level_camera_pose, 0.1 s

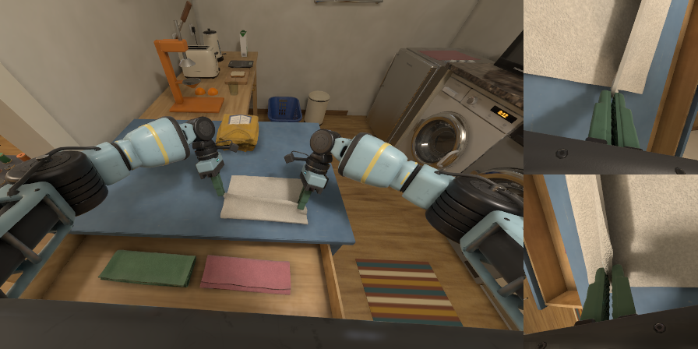R 126 494 314, -26 86 -43, 5 46 89, 6. L -138 487 361, 22 87 -45, -5 -45 -89, 3. Base. Head 3 48. Camera 1333, 0 74 67, 100 0 0
R532624329474586457505546589006 L465622340522587455495455411003 B500500500 E500500

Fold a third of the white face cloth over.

R532626329474584453505550587007 L465625341522584451495451413006
